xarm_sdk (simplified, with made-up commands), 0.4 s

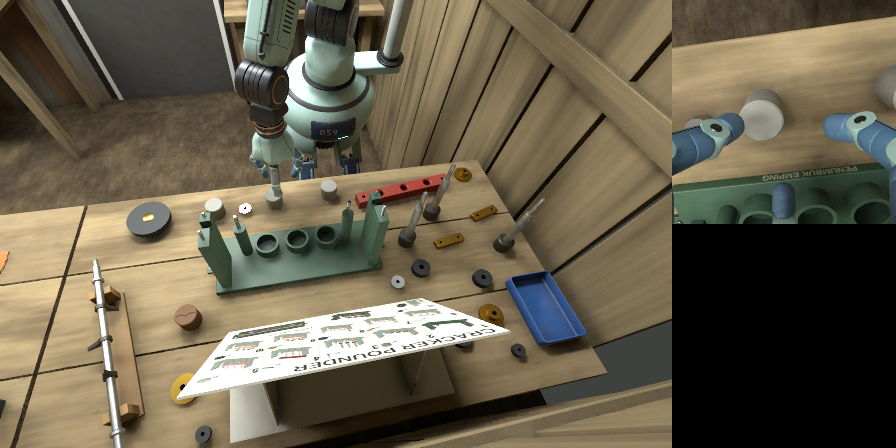R 325 -189 96, 0 1 -100, 60 80 1, 63, tips 0 -40 147, 34 20 147, -34 20 147. Base. Camera 872 -172 685, -55 13 -82, 18 98 4
arm.set_servo_cartesian([325.0, -188.6, 95.7, 179.4, -0.4, 143.2])
arm.set_gripper_position(376)
arm.move_thumb(0.0, -39.7, 146.9)
arm.move_index(34.0, 19.7, 146.9)
arm.move_middle(-34.0, 19.5, 146.9)
base.move(0.0, 0.0, 0.0)

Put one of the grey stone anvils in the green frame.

arm.set_servo_cartesian([324.4, -209.2, 65.5, 179.9, 0.1, 140.9])
arm.set_gripper_position(378)
arm.move_thumb(0.0, -39.9, 146.9)
arm.move_index(34.3, 19.8, 146.9)
arm.move_middle(-34.3, 19.6, 146.9)
base.move(-0.1, -0.1, 0.0)
